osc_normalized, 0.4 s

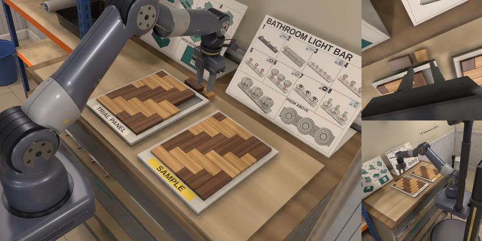R 674 24 73, 0 2 -100, -10 -99 -2, 43. Base. Camera -104 -591 741, 56 51 -65, 72 -69 8

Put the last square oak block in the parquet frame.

[0.112, -0.042, -0.030, -0.033, 0.013, -0.036, 0.22, 0.000, 0.000, 0.000]
